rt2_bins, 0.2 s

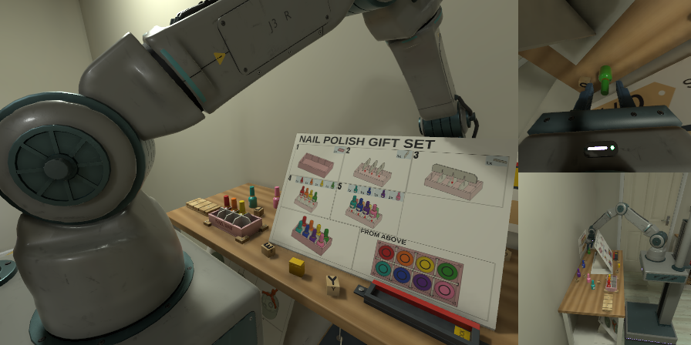R 679 -256 78, 22 -22 -95, 56 83 -6, 42. Base. Camera 19 -290 341, 67 69 -27, 71 -70 -6

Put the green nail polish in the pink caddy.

0 132 124 125 137 130 137 158 128 128 128
